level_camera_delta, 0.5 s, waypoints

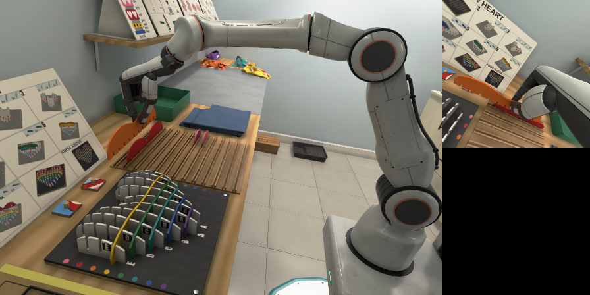R -206 322 754, -5 100 1, -96 -5 27, 0, tips 21 57 177, 23 77 178, 9 64 89, -15 61 79, -31 59 72. Base. Camera 1302, 5 46 89, 99 -12 0

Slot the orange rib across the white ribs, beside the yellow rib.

R529500376500500502501t501515495i502486495m500500500r500501500l501500500 B500500500
